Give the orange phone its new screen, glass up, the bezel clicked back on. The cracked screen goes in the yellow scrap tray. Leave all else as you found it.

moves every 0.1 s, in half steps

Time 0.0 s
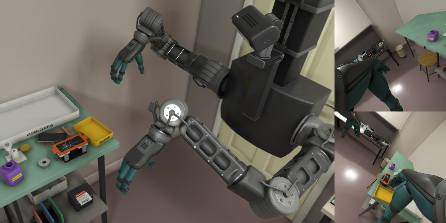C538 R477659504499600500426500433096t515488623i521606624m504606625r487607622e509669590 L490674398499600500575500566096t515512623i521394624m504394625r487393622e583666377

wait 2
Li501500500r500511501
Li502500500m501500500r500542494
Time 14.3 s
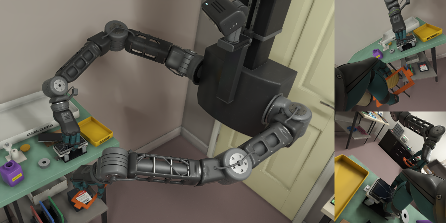C538 R425713462488599489566500425023t515520624i515573625m506544569r490540561e456645558 L454706406500600500590500456054t515489624i523420625m506420625r490457556e561673409

R500464500498514499500m500500497r500500497
R500458500499534497500i502485497m500500497r500501497
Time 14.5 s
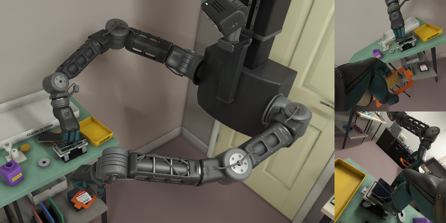C538 R425708462487599489561499420023t515520624i515573625m506544568r490540559e457644560 L454706406500600500590500456054t515489624i523420625m506420625r490457556e561673409

R505464509501548494500
R512476521501552494500m500500497r500501498
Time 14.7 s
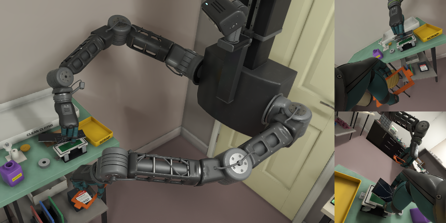C538 R426705464488599492544498410023t515520624i516573625m506544566r490541558e458641564 L454706406500600500590500456054t515489624i523420625m506420625r490457556e561673409

R517488533499554493500
R523496540499554493500e528484567
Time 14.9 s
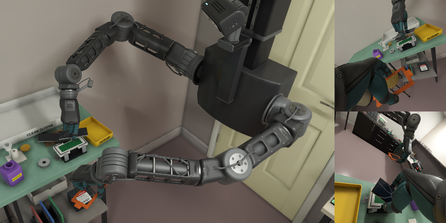C538 R428704468489599494525497403023t515520624i516573625m506544564r490542557e461640571 L454706406500600500590500456054t515489624i523420625m506420625r490457556e561673409

R525500544499554493500m500501498r500501499
R525502544501554494500
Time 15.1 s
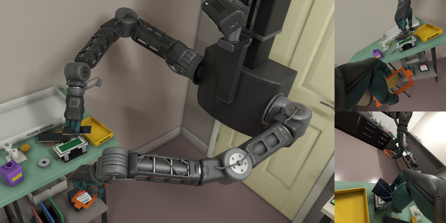C538 R431704473490599496505497400024t515520624i516573625m506545563r490542557e464638578 L454706406500600500590500456054t515489624i523420625m506420625r490457556e561673409

R525504544502554492500
R525502544500554491500
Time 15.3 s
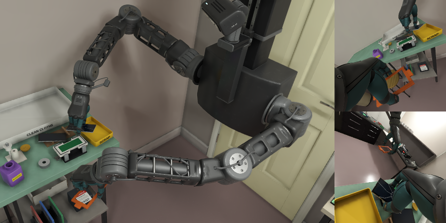C538 R434704478492600498484497401024t515520624i516573625m506545563r490543556e468637584 L454706406500600500590500456054t515489624i523420625m506420625r490457556e561673409

R525500544499554493500e538466536
R523500544499556493500e542448523
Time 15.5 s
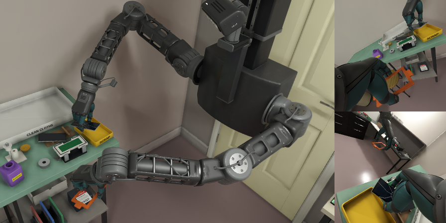C538 R437705483495600499465497406024t515520624i516573625m506545563r490543556e472634588 L454706406500600500590500456054t515489624i523420625m506420625r490457556e561673409

R521504544501556494500e539442510
R519508538502554492500e532450502
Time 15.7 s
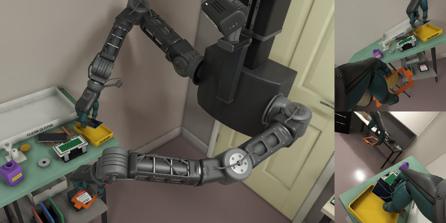C538 R439705487497600500446498416024t515520624i516573625m506545563r490543556e476628590 L454705406500600500590500456054t515489624i523420625m506420625r490457556e561673409

R515516529501542494500e519470498
R511528519499522497500e504494500
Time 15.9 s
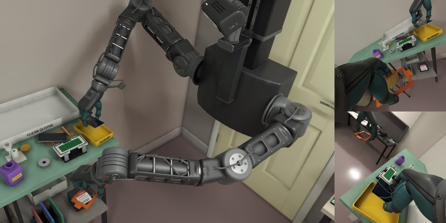C538 R440708490499600500435499424024t515520624i516573625m506545563r490543556e478624590 L454706406500600500590500456054t515489624i523420625m506420625r490457556e561673409

R506526510501506498500
hold
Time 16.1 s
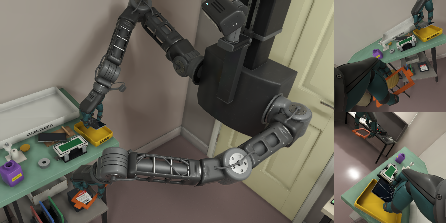C538 R441710491499600500435500424024t515520624i516573625m506545563r490543556e478625590 L454706406500600500590500456054t515489624i523420625m506420625r490457556e561673409

R500502500
hold
hold
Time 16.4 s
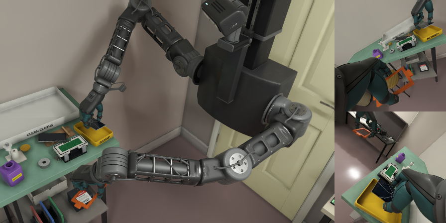C538 R441710491500600501435500424024t515520624i516573625m506545563r490543556e478625590 L454706406500600500590500456054t515489624i523420625m506420625r490457556e561673409

R498516499
R496530498
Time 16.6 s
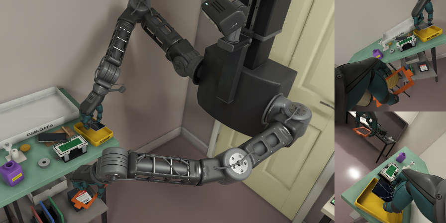C538 R441713491500600501435500424024t515520624i516573625m506545563r490543556e477625590 L454706406500600500590500456054t515489624i523420625m506420625r490457556e561673409

R498536499
R498536499
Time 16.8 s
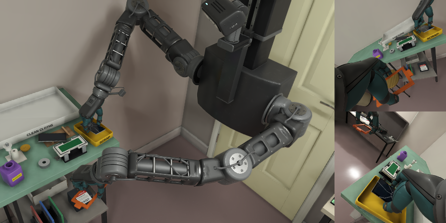C538 R441716491500600501435500424024t515520624i516573625m506545563r490543556e475628589 L454706406500600500590500456054t515489624i523420625m506420625r490457556e561673409

R500530500
R500520500
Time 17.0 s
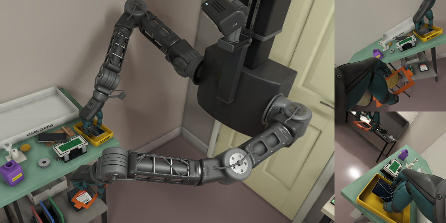C538 R441719491500600501435500424024t515520624i516573625m506545563r490543556e474631589 L454706406500600500590500456054t515489624i523420625m506420625r490457556e561673409

hold
hold
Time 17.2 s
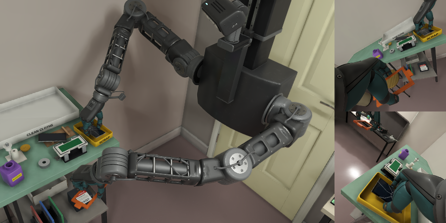C538 R441720491500600501435500424024t515520624i516573625m506545563r490543556e473631589 L454706406500600500590500456054t515489624i523420625m506420625r490457556e561673409

R500500500
hold
R500500500498500499500
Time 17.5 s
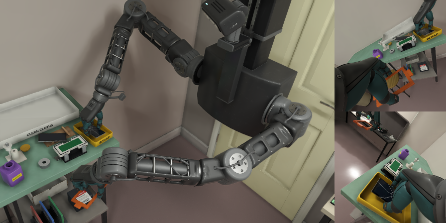C538 R441720491500600500435500424024t515520624i516573625m506545563r490543556e473632589 L454706406500600500590500456054t515489624i523420625m506420625r490457556e561673409

R499502502494500495500
R498504504490500488500
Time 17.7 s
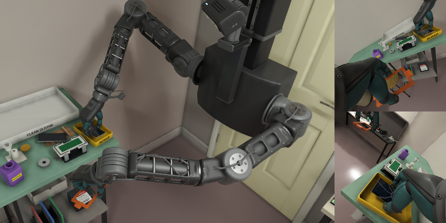C538 R441720491502600497435500424024t515520624i516573625m506545563r490543556e474632590 L454706406500600500590500456054t515489624i523420625m506420625r490457556e561673409

R498502504493500492500
hold
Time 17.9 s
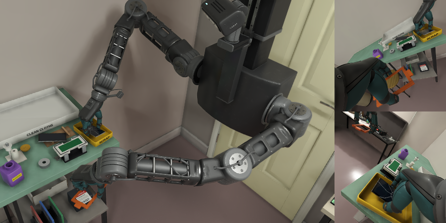C538 R440720491505600495435499424024t515520624i516573625m506545563r490543556e474632591 L454706406500600500590500456054t515489624i523420625m506420625r490457556e561673409

hold
Rt501513497i501489498
R502498501t500504500i500496500
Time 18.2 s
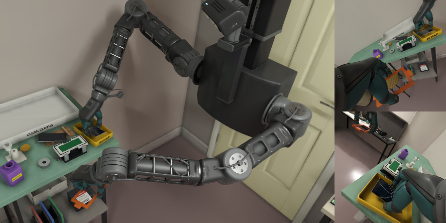C538 R440720491505600495435499424024t515520624i516573625m506545563r490543556e474632591 L454706406500600500590500456054t515489624i523420625m506420625r490457556e561673409

Rt500499500i500501500
Rt500497500i500503500
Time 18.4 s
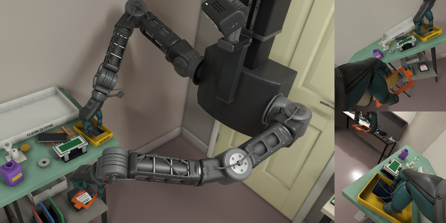C538 R441720491505600495435500424026t515518625i515574625m506545563r490543556e475632591 L454706406500600500590500456054t515489624i523420625m506420625r490457556e561673409

R500498500t500496500i500504500
R500494500t500494500i500506500m500499505r500499504
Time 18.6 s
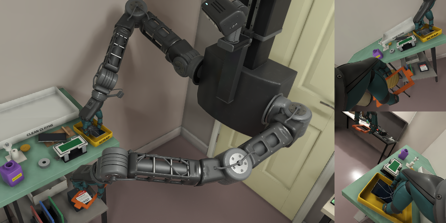C538 R441720491505600495435499424029t515517624i516577625m506545563r490543556e475632591 L454706406500600500590500456054t515489624i523420625m506420625r490457556e561673409

R500478500i500506500m500499506r500498506
R500460500500498500500t500495500m500500506r500498507e518464495
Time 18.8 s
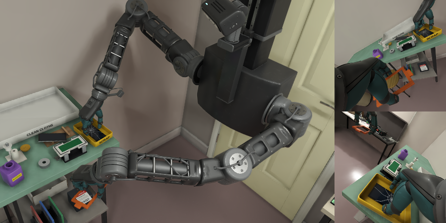C538 R441718491505600495435499424034t515513625i516580625m506544567r490541560e475630591 L454706406500600500590500456054t515489624i523420625m506420625r490457556e561673409

R500444500500490504500t500499500i499501501m500500506r500499505
R495436497500478509500m500500505r500500504
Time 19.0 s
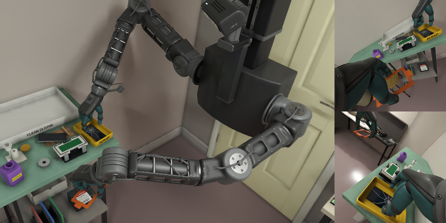C538 R441712491503600495437499422037t515512625i515582625m506544570r490540563e478625591 L454705406500600500590500456054t515489624i523420625m506420625r490457556e561673409

R476448490499462515500t500501500m500499504
R451468483499452520500i500499500
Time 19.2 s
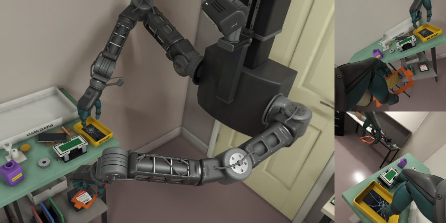C538 R438706490499600495448495415036t515512624i515582626m506544573r490540565e480625593 L454706406500600500590500456054t515489624i523420625m506420625r490457556e561673409

R432486476498448521500m500500501
R422498473500446522500e449602495
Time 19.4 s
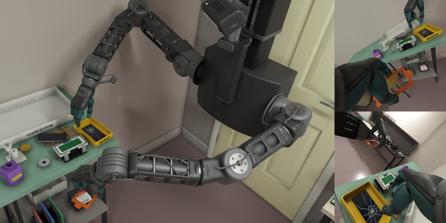C538 R431704488492599494466491406035t515512624i515581626m506543574r490541566e475635594 L454706406500600500590500456054t515489624i523420625m506420625r490457556e561673409

R422502478501450521500e459560475
R426502482499454520500e467518462
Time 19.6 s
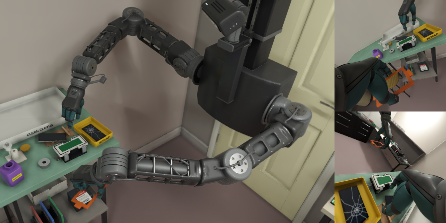C538 R422704485486599492485490402035t515512624i515581626m506544574r490541566e470643592 L454706406500600500590500456054t515489624i523420625m506420625r490457556e561673409

R427500480499454520500e469504454
R426502477498454521500
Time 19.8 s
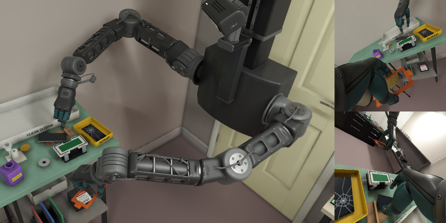C538 R414704483481598489503489401035t515512624i515581626m506544574r490541566e467643586 L454706406500600500590500456054t515489624i523420625m506420625r490457556e561673409

R432510476499456520500
R446528478498464517500
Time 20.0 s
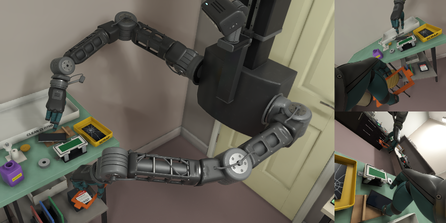C538 R406705480476596485520490403035t515512624i515581626m506544574r490541566e463644580 L454706406500600500590500456054t515489624i523420625m506420625r490457556e561673409

R463540484498474513500
R484544492
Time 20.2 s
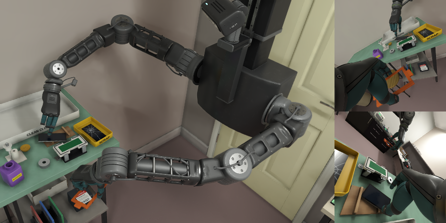C538 R402709478473595482530490405035t515512624i515581626m506544574r490541566e461646575 L454706406500600500590500456054t515489624i523420625m506420625r490457556e561673409

R497534496
R500518500
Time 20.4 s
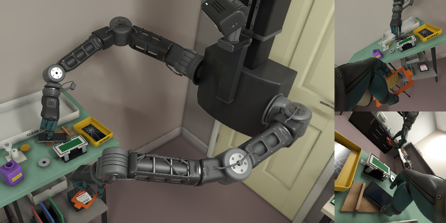C538 R401713477473594481532490406035t515512624i515581626m506544574r490541566e460647574 L454706406500600500590500456054t515489624i523420625m506420625r490457556e561673409

hold
hold
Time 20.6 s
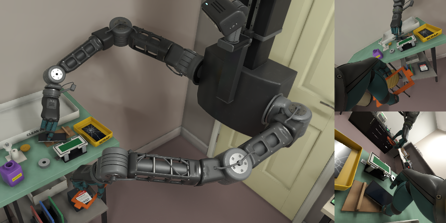C538 R401714477473594481532490406035t515512624i515581626m506544574r490541566e460648574 L454706406500600500590500456054t515489624i523420625m506420625r490457556e561673409

hold
R503512499501500503500t500498500i500502500
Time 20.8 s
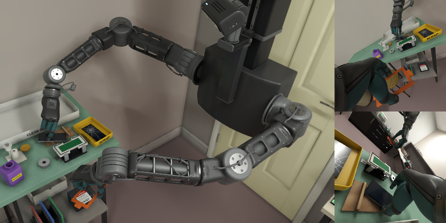C538 R401714477472594481531490406035t515512624i515581626m506544574r490541566e460648574 L454706406500600500590500456054t515489624i523420625m506420625r490457556e561673409

R504522500505502504500
R504526500
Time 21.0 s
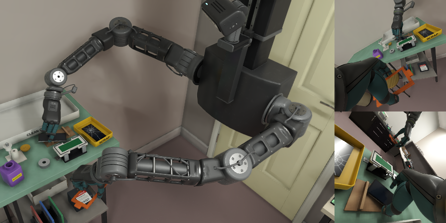C538 R402717477471594483531493405037t515511624i515582626m506544574r490541566e460648574 L454706406500600500590500456054t515489624i523420625m506420625r490457556e561673409

R503522499
R500514500
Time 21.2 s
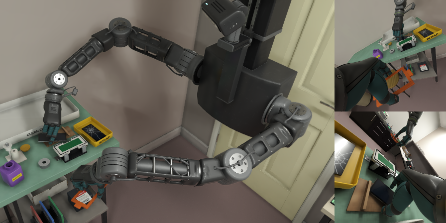C538 R402719477471594483531493405038t515511624i515583626m506544574r490541566e460648574 L454706406500600500590500456054t515489624i523420625m506420625r490457556e561673409

hold
hold
R500500500t500506500i500495500
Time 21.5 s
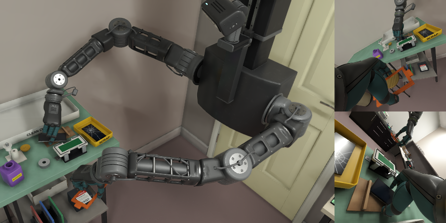C538 R402719477471594483531493405037t515511624i515583626m506544574r490541566e459648573 L454706406500600500590500456054t515489624i523420625m506420625r490457556e561673409

Rt500501500i500499500
Rt501506499i501495499m500500499r500500499
Rt500504500i500495500m500500501r500499500
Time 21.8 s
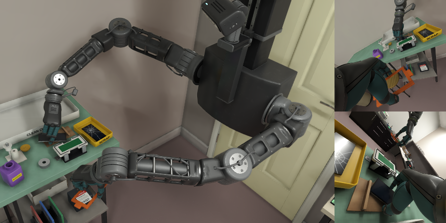C538 R402719477471594483531493405033t515514624i515580626m506544574r490541566e459648573 L454706406500600500590500456054t515489624i523420625m506420625r490457556e561673409

Ri500495500
Rt500499500i499500500m500500501r500500501
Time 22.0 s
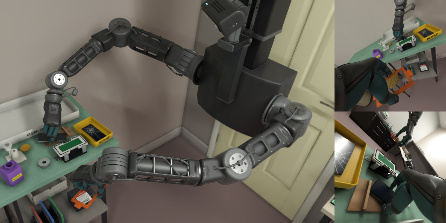C538 R402719477471594483531493405030t515516624i515577625m506544574r490540566e459648573 L454706406500600500590500456054t515489624i523420625m506420625r490457556e561673409

Rt501505499i501494499m500500499r500501500
Rt501513498i502488498m500500497r500500497
R500498500t501518497i502483497r500500497
R500486500m500500497r500500497
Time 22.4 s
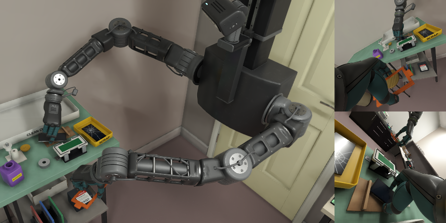C538 R402719477471594483531493405027t515518624i516576625m506544572r490540564e459648573 L454706406500600500590500456054t515489624i523420625m506420625r490457556e561673409

R499468502500498500500t501518497i502482497m500500497r500500497
R497446501503490499500m500500497
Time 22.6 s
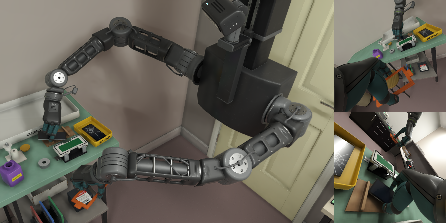C538 R402716477471594483531493405027t515518624i515575625m506544571r490540562e460647574 L454706406500600500590500456054t515489624i523420625m506420625r490457556e561673409

R503432495507480495500m500500497r500500497
R528434474511470492500i501483496m500500497r500500497
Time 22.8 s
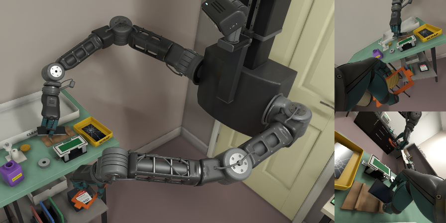C538 R402709477473595483538495408027t515518624i516575626m506544569r490540561e460645572 L454706406500600500590500456054t515489624i523420625m506420625r490457556e561673409

R559448453512464490500
R578472440512462490500m500500497r500501497
